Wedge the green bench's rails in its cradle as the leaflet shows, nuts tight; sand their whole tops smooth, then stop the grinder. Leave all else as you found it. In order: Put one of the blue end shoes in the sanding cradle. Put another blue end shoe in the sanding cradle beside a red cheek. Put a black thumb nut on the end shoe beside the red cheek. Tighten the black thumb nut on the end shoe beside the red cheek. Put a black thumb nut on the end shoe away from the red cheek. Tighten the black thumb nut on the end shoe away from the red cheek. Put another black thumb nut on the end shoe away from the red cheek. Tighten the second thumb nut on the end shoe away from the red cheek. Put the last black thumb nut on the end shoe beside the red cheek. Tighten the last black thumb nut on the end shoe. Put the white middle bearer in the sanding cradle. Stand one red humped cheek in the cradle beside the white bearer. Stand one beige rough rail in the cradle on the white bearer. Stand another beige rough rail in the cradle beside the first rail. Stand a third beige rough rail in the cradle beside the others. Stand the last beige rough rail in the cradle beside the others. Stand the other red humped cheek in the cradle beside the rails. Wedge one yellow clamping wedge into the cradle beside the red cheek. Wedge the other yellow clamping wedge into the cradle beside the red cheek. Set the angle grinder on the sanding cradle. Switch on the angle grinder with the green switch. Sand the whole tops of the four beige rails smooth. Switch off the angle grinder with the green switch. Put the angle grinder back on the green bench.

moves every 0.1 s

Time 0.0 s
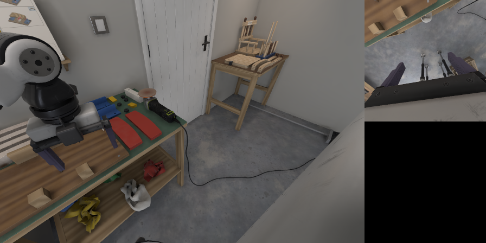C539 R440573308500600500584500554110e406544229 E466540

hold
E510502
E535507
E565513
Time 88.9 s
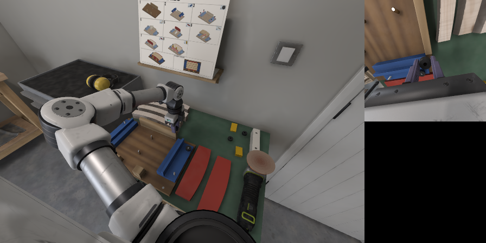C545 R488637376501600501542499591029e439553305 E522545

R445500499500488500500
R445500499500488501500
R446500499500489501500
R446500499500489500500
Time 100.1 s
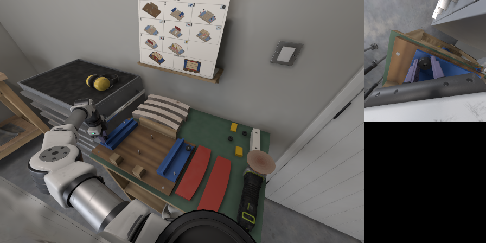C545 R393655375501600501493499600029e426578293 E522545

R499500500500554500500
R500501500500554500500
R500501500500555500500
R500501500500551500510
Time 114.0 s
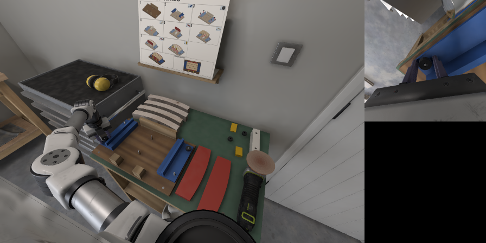C545 R393657375500600501579499561038e425580292 E522545

R500500500500477500500
R500500500500457500500
R500500500500447500500
R500501500500445500500
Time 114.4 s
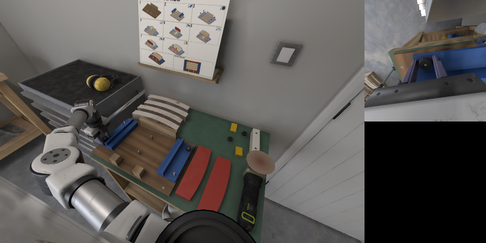C545 R393657375500600501537499593038e426580292 E522545

R500500500500445500500
R500500500500445500500
R500500500500446500500
R500500500500446500500
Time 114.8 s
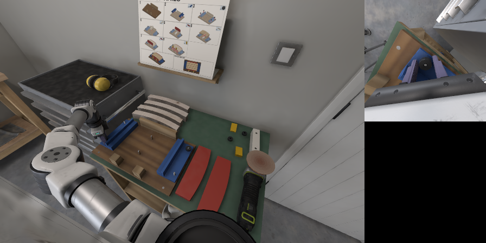C545 R393657375500600501449500586038e426579293 E522545

R500500500500445500500
R500500500500445500500
R500500500500445500500
R500500500500445500500
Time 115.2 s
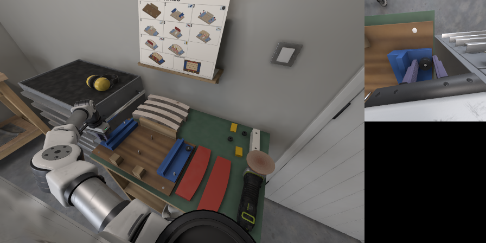C545 R393657375500600501402500521038e426578293 E522545

R500500500500445500500
R500500500500445500500
R500500500500445500500
R500500500500446500500
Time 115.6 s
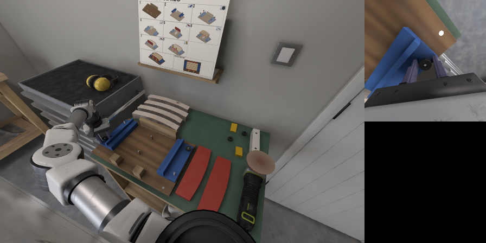C545 R393657375501600501418501443038e426577294 E522545

R500500500500446500500
R500500500500445500500e502492503
R500500500500445500500
R500500500500445500500
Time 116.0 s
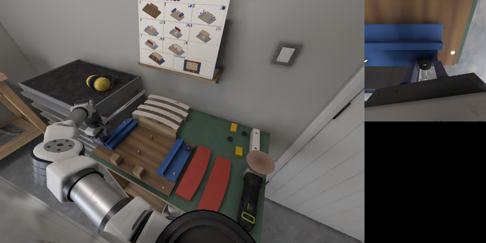C545 R393657375501600501486501401038e427574295 E522545

R500500500500445500500
R500500500500445500500
R500500500500445500500
R500500500500449500500
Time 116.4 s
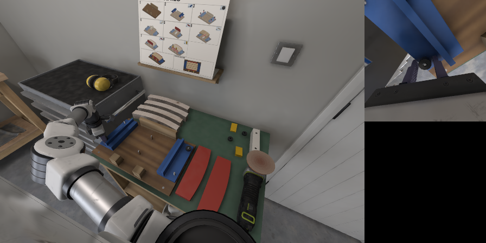C545 R393657375500600501563501422038e427572295 E522545

R501500500500468500500
hold
R500500500
hold
R500500500500500500480
hold
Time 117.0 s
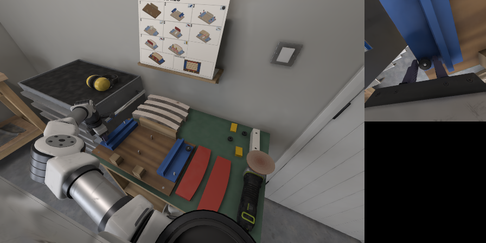C545 R393657375500600501576501435038e428571296 E522545

hold
hold
hold
R500500500
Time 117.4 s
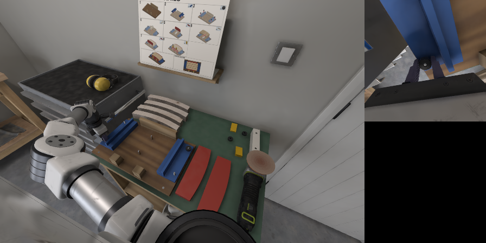C545 R393657375500600501576501435029e428571296 E522545

R500500500500504500500
R500500500500523500500
R500500500500543500500
R500500500500553500500
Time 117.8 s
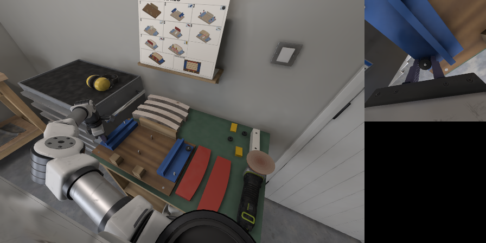C545 R393657375500600501542501409029e427572295 E522545

R500500500500555500500
R500500500500555500500
R500500500500555500500
R500500500500555500500
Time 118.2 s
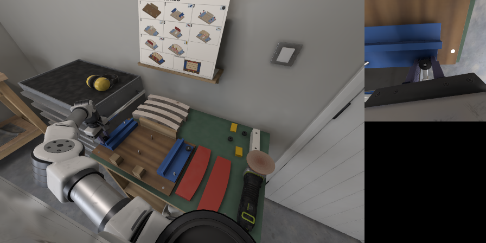C545 R393657376501600501462501408029e427574295 E522545

R500500500500555500500
R500500499500555500500
R500500499500555500500
R500500499500555500500
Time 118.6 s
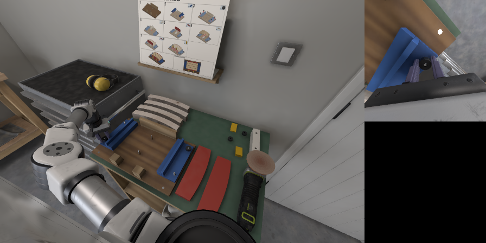C545 R393657375501600501406501465029e427576294 E522545

R500500499500555500500
R500501500500555500500
R500501500500555500500
R500501500501555500500
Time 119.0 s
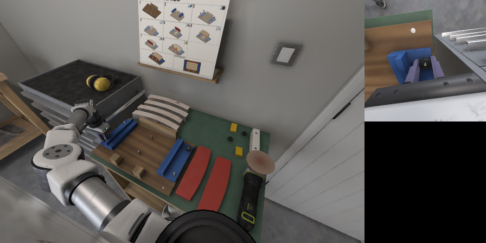C544 R393657376500600501406500535029e426578294 E522545

R500501500501555500500
R500501500500555500500
R500501500500555500500
R500501500500555500500
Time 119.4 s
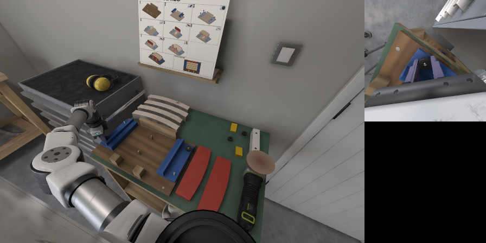C545 R393657375501600501472499596029e426579293 E522545

R500501500500555500500
R500501500500555500500
R500501500500555500500
R500501500500555500500
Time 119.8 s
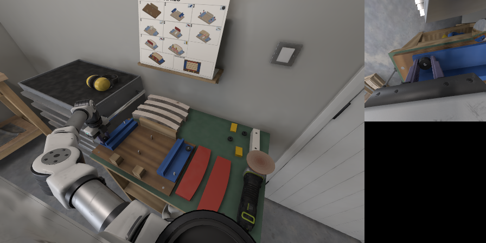C544 R393657375501600501551499586029e426580293 E522545

R500501500500551500510
R500501500500532500509
R500501500500512500500
hold
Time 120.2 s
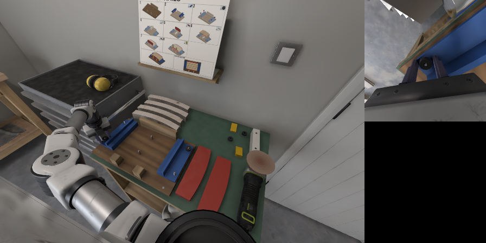C544 R393657375500600501580499560039e426581292 E522545

R501501501500496500500
R500501500500477500500
R500501500500457500500
R500501500500447500500
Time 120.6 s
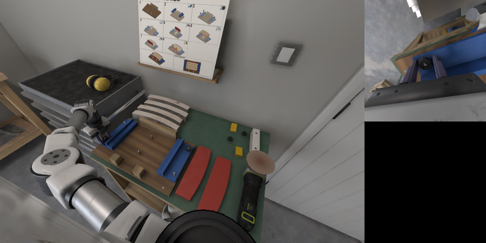C544 R393657375500600501557499582038e426580292 E522545

R500501500500445500500
R500501500500445500500
R500501500500445500500
R500501500500445500500
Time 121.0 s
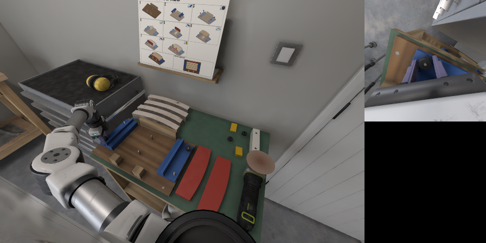C544 R393657375500600501469499595038e426580293 E522545

R499501500500445500500
R499501500500445500500e500494502
R499501500500445500500
R501501501500445500500
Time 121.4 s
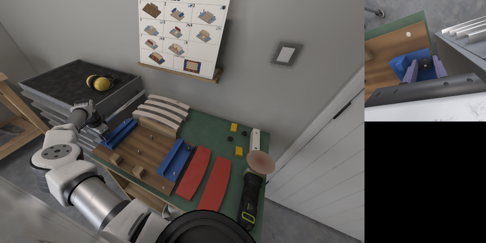C544 R393657375500600501409500542038e426577293 E522545

R501501501500445500500
R501501501500445500500
R500501500500445500500
R500501499500446500500
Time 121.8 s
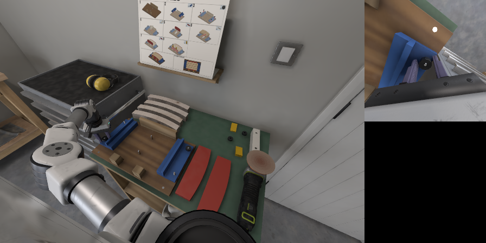C545 R393657375500600501408501462038e426576294 E522545

R500501499500446500500
R500501500500445500500
R500501500500445500500
R499501501500445500500
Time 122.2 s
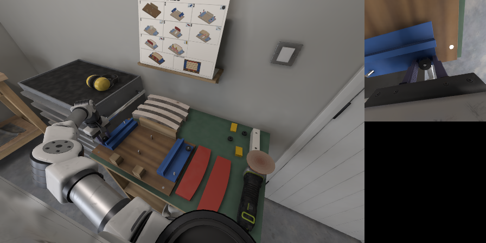C544 R393657375500600501464501407038e427574294 E522545

R500501501500445500500
R501501500500445500500
R500501500500445500500
R501501500500445500500
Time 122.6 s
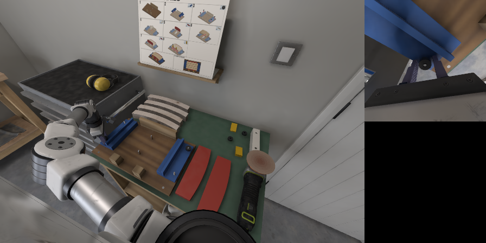C544 R393657375500600501544501410038e427573295 E522545

R500501500500449500500
R500501501500468500500
R499501500500488500500
hold
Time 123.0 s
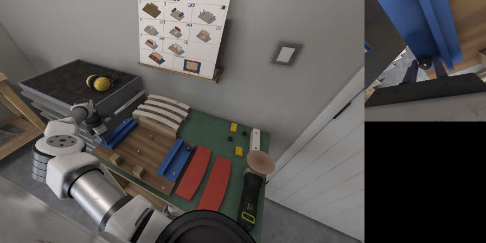C544 R393657375500600501575500434038e428572296 E522545

hold
R500501500500501500480
hold
hold
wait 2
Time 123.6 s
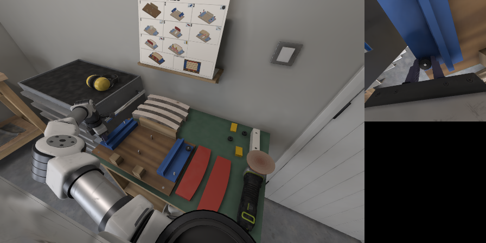C544 R393657375500600501575500434029e428572296 E522545

hold
R500501500500504500500
R500501500500523500500
R500501500500543500500
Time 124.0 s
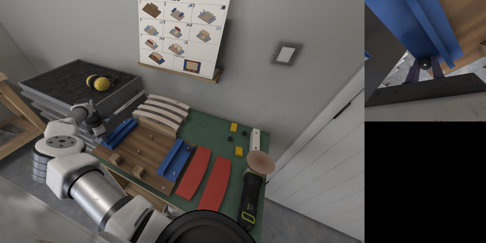C544 R393657375500600501558500418029e428572296 E522545

R500501500500553500500
R500501500500555500500
R500501500500555500500
R500501500500555500500
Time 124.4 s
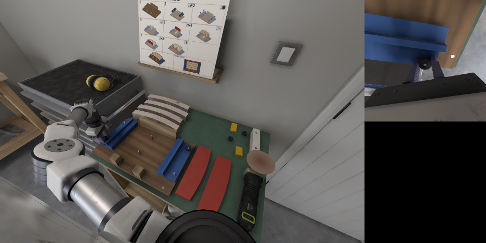C544 R393657376500600501481501402029e427574295 E522545

R500501500500555500500
R500501500500555500500
R500502499500556500500
R500502499500556500500
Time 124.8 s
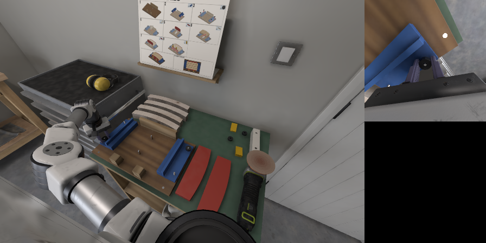C545 R393657376500600501421501439029e426576294 E522545

R500502499500555500500
R500502499500555500500
R500502499500555500500
R500502500500555500500
